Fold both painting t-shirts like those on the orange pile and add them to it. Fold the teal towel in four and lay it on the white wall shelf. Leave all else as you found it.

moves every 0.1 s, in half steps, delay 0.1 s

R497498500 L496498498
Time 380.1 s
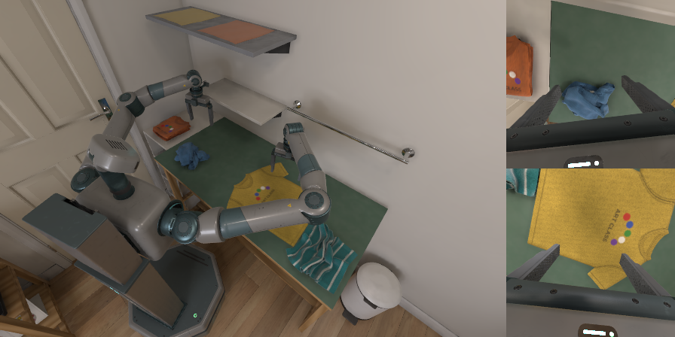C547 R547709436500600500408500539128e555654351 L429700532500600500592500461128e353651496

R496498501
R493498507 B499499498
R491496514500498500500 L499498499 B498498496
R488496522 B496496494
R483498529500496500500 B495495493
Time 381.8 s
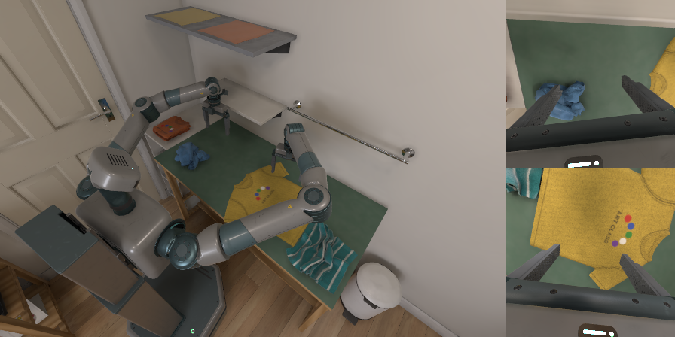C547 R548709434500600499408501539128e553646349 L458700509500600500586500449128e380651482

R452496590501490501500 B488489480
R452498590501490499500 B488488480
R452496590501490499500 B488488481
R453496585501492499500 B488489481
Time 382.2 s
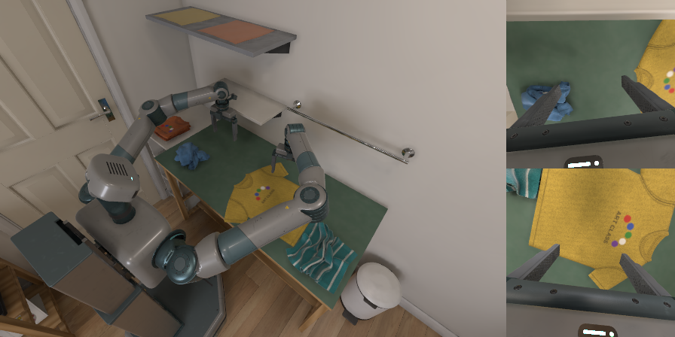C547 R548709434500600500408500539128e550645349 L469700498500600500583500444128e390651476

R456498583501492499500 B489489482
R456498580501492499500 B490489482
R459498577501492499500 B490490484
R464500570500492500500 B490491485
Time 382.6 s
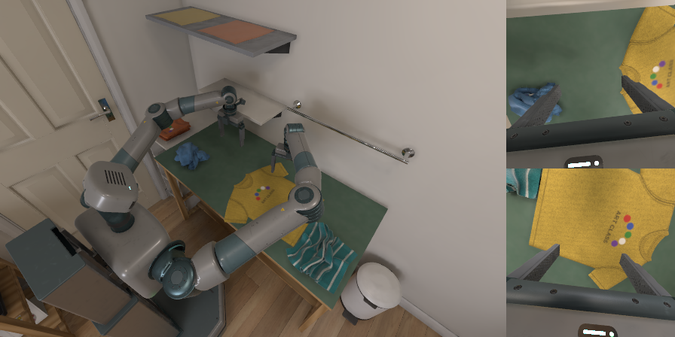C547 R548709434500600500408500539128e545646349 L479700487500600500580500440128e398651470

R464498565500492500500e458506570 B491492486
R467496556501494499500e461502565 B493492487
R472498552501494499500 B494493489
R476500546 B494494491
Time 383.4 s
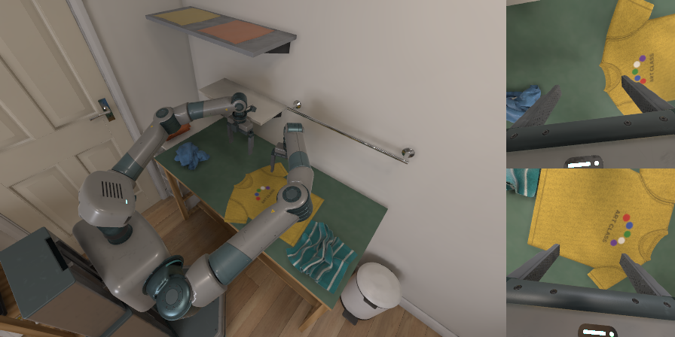C547 R547709435500600499408500539128e537647350 L490700474500600500576500435128e408650462

hold
hold
hold
hold
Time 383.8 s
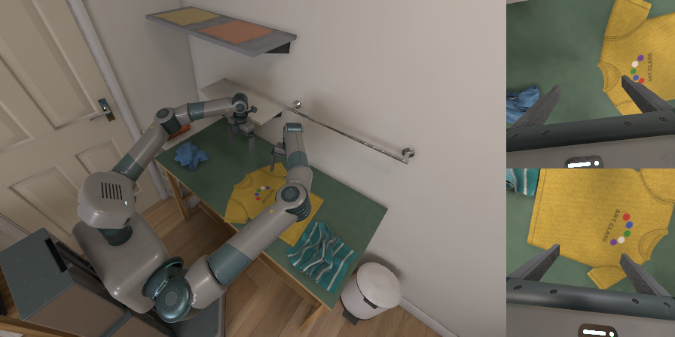C547 R547709436500600500408500539128e537647351 L491700474500600500576500435128e408651462

hold
hold
R509506492500514500494 L500510494500488500494
R519514485500528500487 L502520490500474500487
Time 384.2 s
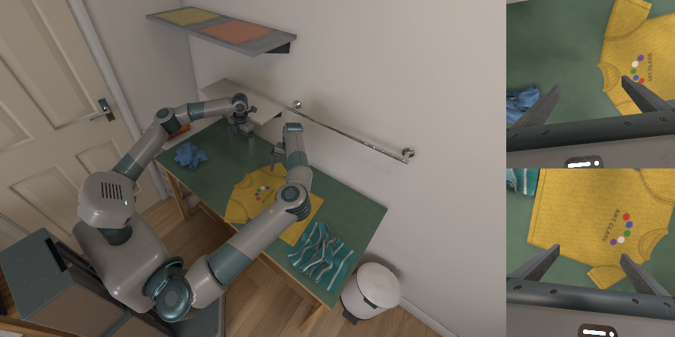C547 R547709436500600500408500540122e537647351 L491701474500600500577500436122e408651462

R529520482500540500500 L505530488500466500500
R532520479500542500494 L506530486500464500494
R532520479500542500500 L506530486500464500500
R531520480500542500493 L506530486500462500493
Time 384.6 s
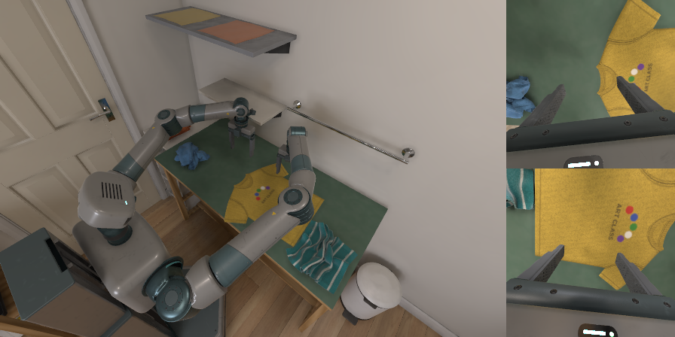C547 R552713433500600500421500561109e540649348 L492706472500600500588500453109e408653463

R531520480500542500500 L505532488500462500500
R531520480500544500494 L505532488500462500494
R532522479500544500500 L505530488500464500500
R531522480500542500494 L506530486500464500494
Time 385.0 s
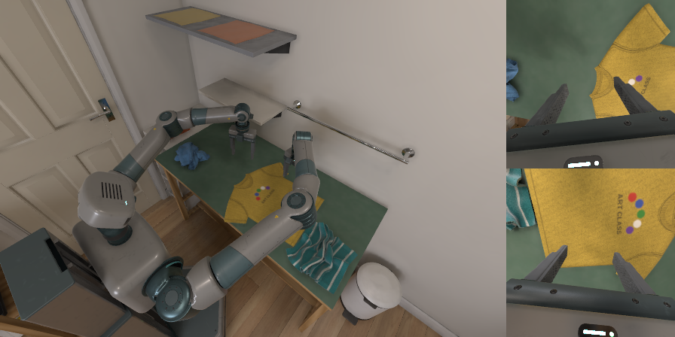C547 R558717430500600500439500579096e542651345 L493712470500600500597500475096e409656463

R531520480500542500500 L505530485500464500500
R531520480501542499493 L505532485501462499493
R531520480501542499500 L505530488501462499500
R529520479500542500494 L505530488500462500494
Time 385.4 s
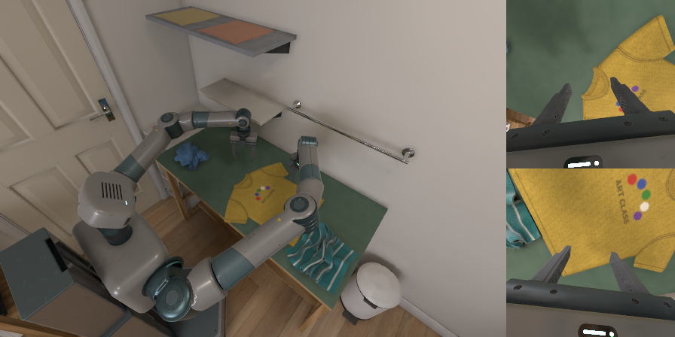C547 R564721426500600500461500592083e544653343 L494718468500600500600500497083e409658464

R529520479500542500500e504508499 L505530488500464500500
R531520480500542500493e504510499 L505532488500464500493
R529520482500542500500 L505530488500464500500
R529518482500542500494 L505530488499462499494
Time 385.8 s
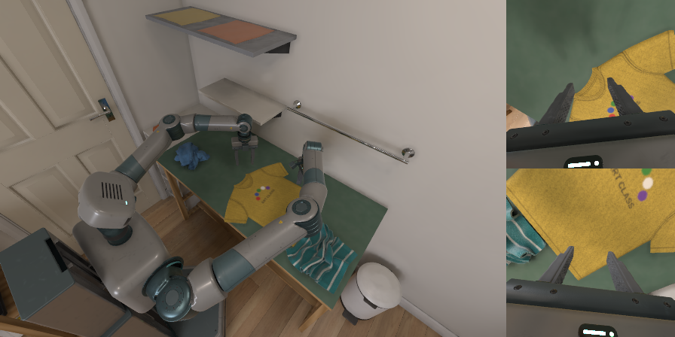C547 R569725423500600500486500599070e546654341 L495723466499600500598501519070e410660464

R531520480500542500500 L505530488499462499500
R531522480500542500495 L506532489501464499495
R531524480500540500500 L511530498503464500500
R529528482501538499496 L521530505503466500496
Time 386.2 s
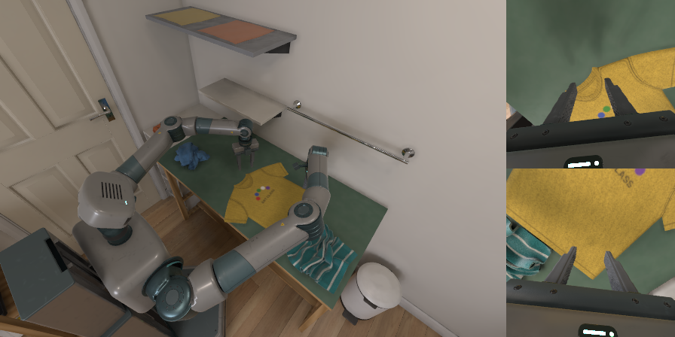C547 R575729420499600500511500599059e547656339 L497729464500600500591500540059e412663464

R529530482501536499500 L526532514501466501500
R529530482500534500495 L529532517501466501495
R529530482500534500500 L527532518501466501500
R529530482500534500496 L527530518503466500496
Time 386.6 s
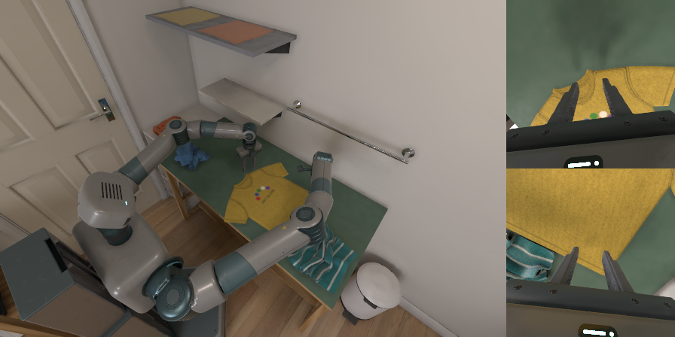C547 R580735417499600500532500595050e549659338 L502735467498600501581501558050e418666461

R529530482499534499500 L527532518503466500500
R529530482499536499495 L529532517503466500495
R529532482500536500500 L529532517503466500500
R528530483501534499500 L526528517503468500500
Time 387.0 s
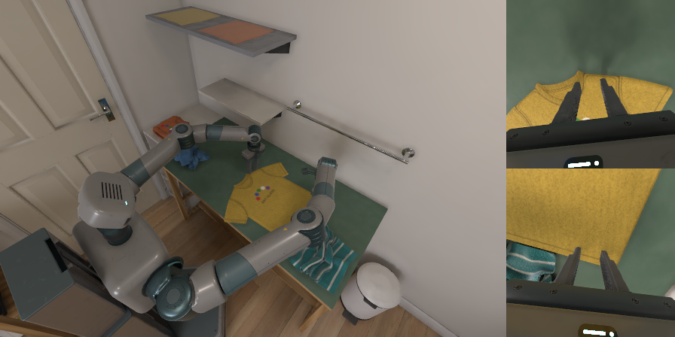C547 R586741414500600500551500586041e550663337 L507741470497600501567501574041e424670457

R519520488501522499500 L518520511503478500500
R507508493
hold
hold
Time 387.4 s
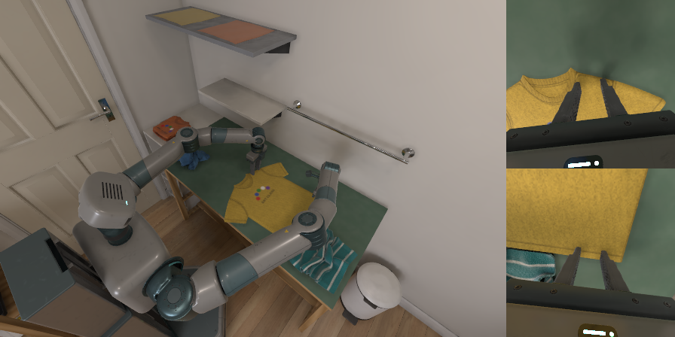C547 R589743413500600500560500580041e551664336 L510743472497600502560500580041e428672455

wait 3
R496496498 L496496498
R494494500
L494496500
hold
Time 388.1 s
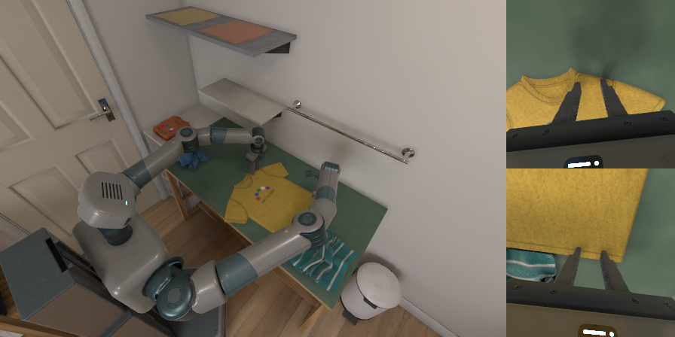C547 R588743413500600500559500580041e551664336 L510743472497600502560500580041e427671455

hold
hold
R496504498 L499504499
R496512498 L500510497
R497518497 L502516496
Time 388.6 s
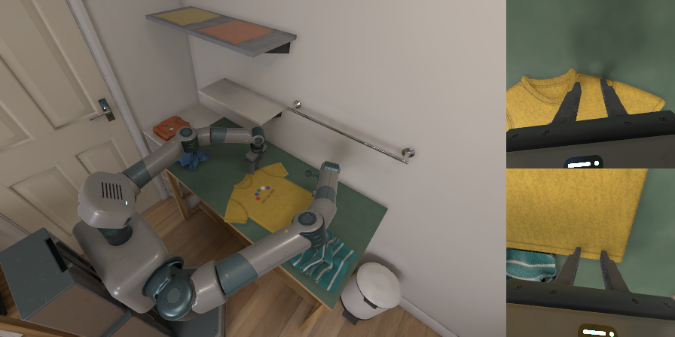C547 R588743413500600500559500580041e551665336 L510744472497600502560500580041e427672455

R499518499500502500500 L502518496
R499516499 L502518496
R497514500 L500516494
R496510498 L499512496
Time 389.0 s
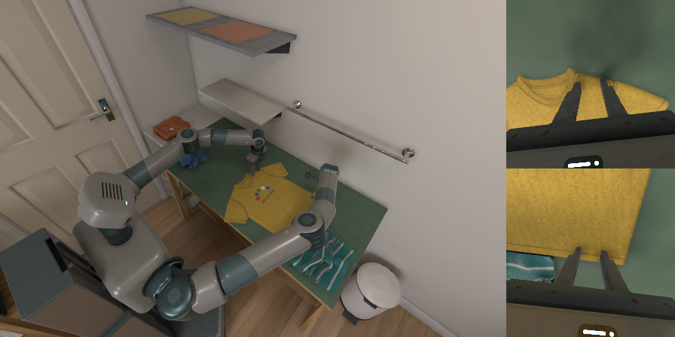C547 R588747413500600500560500580041e551666336 L510747471497600502560500580041e428674455

hold
hold
R497502500 L499504499
R497500500499500501493 L497500497500500500493
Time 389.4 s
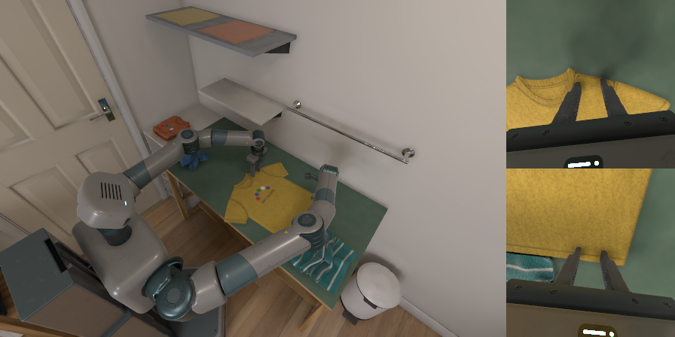C547 R588747413500600500560500580041e551667336 L510747471497600503560500580041e428674455

hold
hold
R496500498 L499500499
R496500498501500499494 L499500499499500499494
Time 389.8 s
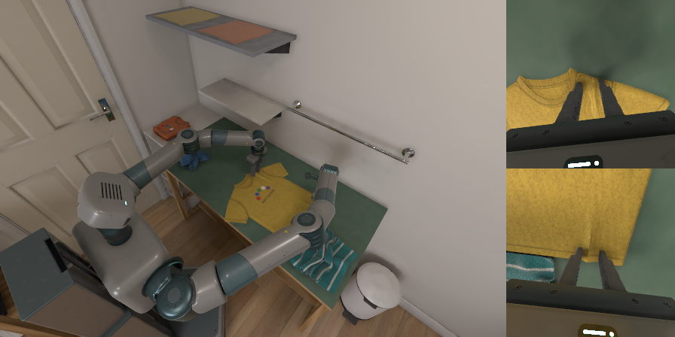C547 R588747413500600500560500580034e551667337 L510747471497600503560500580034e428674455

hold
hold
L499500499500500500500
hold
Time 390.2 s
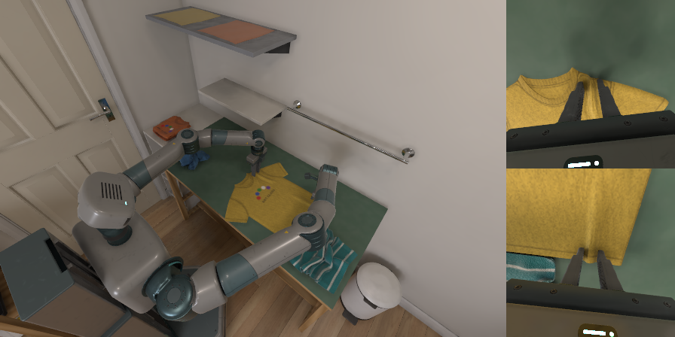C547 R588747413500600500560499580028e551666336 L511747471497600502560500580028e428674455

R497500500499500501494 L499500499500500500495
hold
hold
L497500500
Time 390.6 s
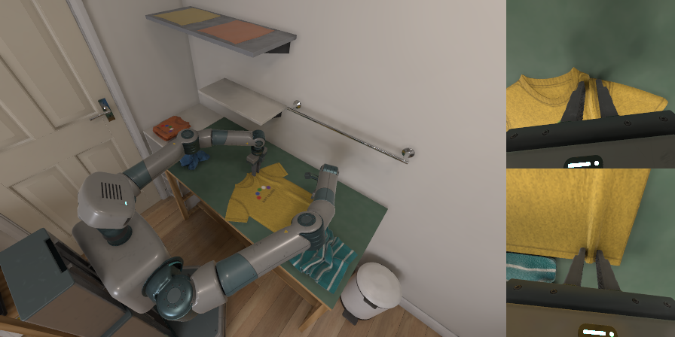C547 R588747413500600500560500580023e551667337 L511747471497600502560500580023e428674455

hold
R496500498501500499495 L497500500500500500493
hold
hold
hold
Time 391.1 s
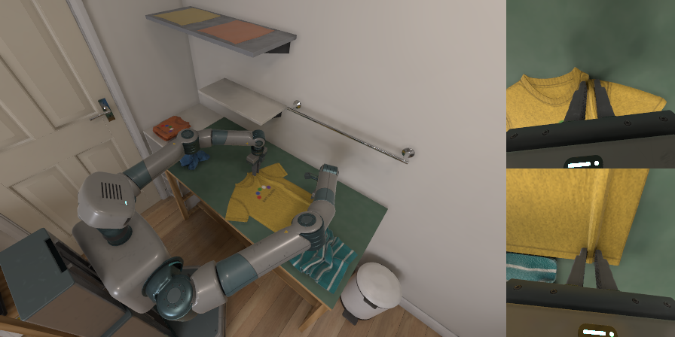C547 R588747413500600500560500580018e551666336 L511747471497600502560500580017e428674455

hold
R499500499499500501494 L497500500501500499495
hold
hold
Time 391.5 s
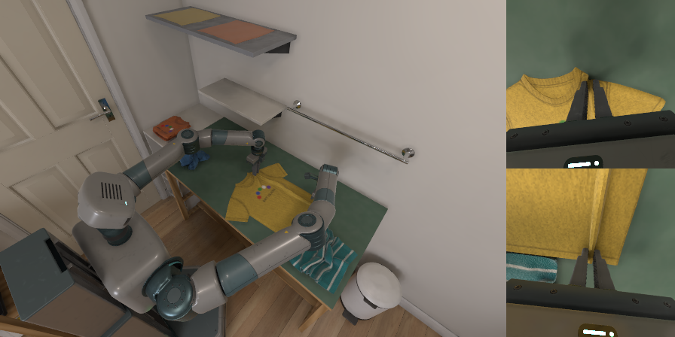C547 R588747413500600500560500580012e551667337 L511747471498600502560500580012e428674455

hold
hold
R497500500501500499494 L497500500500500500494
R497500500501500499494 L497500500500500500494
hold
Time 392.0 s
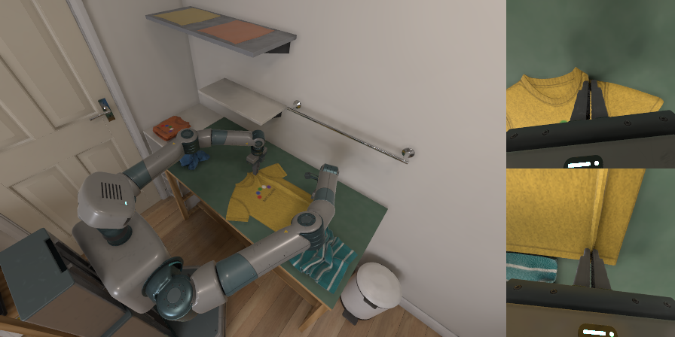C547 R588747413500600500560500580004e551667337 L511747471498600502560500580004e428674455

R497500497
hold
hold
hold
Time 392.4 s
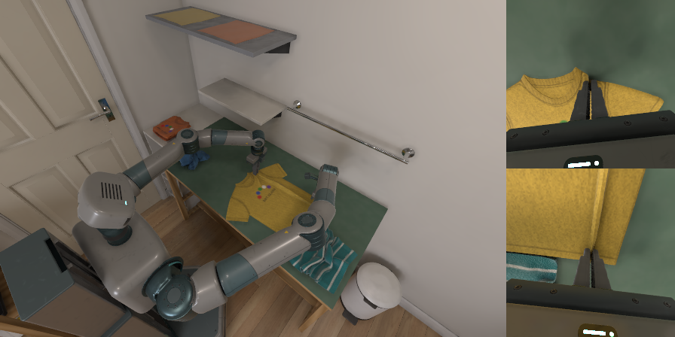C547 R588747413500600501560499580004e551666336 L511747471498600502560500580004e428674455

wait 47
R493484495 L493486495
R489468491e497478500 L489470491
R483450481e502466485 L481452482e488468508
R475440472 L474442475
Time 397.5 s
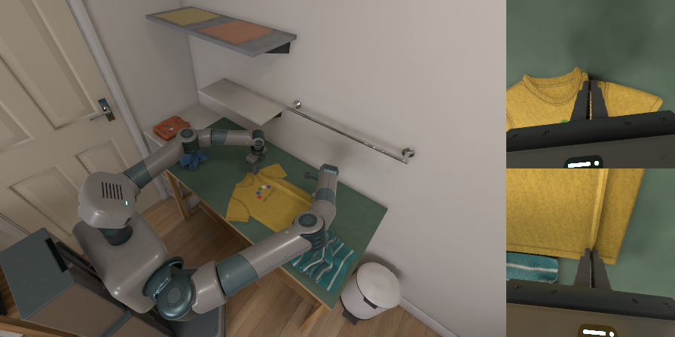C547 R587745412500600500560500580004e551663334 L510745470498600502560500580004e426671456

R471438467 L470438470
R471442467 L471444467
R480460478 L477462478
hold
